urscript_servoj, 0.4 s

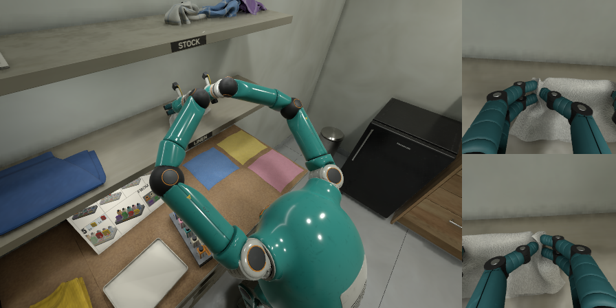R joints 143 48 -78 73 -111 76 -33, 702 -58 458, 84 3 -54, 4 -100 1, 2, tips 0 -9 143, 12 9 145, -12 10 145. L joints 145 50 -82 76 -110 78 -28, 695 81 458, 84 4 -54, 5 -100 1, 0, tips 0 8 143, 12 -10 146, -12 -8 145. Torso joints 394. Base. Camera -28 435 949, 50 -51 -70, -68 -73 5
servoj([2.4948, 0.8401, -1.3550, 1.2815, -1.9380, 1.3325, -0.5763]) # right
rq_move(251) # right
set_thumb([0.000, -0.009, 0.143]) # right
set_index([0.012, 0.009, 0.145]) # right
set_middle([-0.012, 0.010, 0.145]) # right
servoj([2.5374, 0.8776, -1.4242, 1.3242, -1.9195, 1.3662, -0.4891]) # left
rq_move(254) # left
set_thumb([0.000, 0.008, 0.143]) # left
set_index([0.012, -0.010, 0.146]) # left
set_middle([-0.012, -0.008, 0.145]) # left
set_torso([0.394])
set_base([0.000, 0.000, 0.0000])

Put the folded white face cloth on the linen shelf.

servoj([2.4516, 0.7740, -1.3649, 1.1273, -1.9562, 1.2507, -0.6518]) # right
rq_move(255) # right
set_thumb([0.000, 0.006, 0.136]) # right
set_index([0.012, -0.003, 0.140]) # right
set_middle([-0.012, -0.003, 0.139]) # right
servoj([2.4878, 0.8113, -1.4347, 1.1805, -1.9462, 1.2829, -0.5483]) # left
rq_move(255) # left
set_thumb([0.000, -0.007, 0.135]) # left
set_index([0.012, 0.004, 0.139]) # left
set_middle([-0.012, 0.004, 0.140]) # left
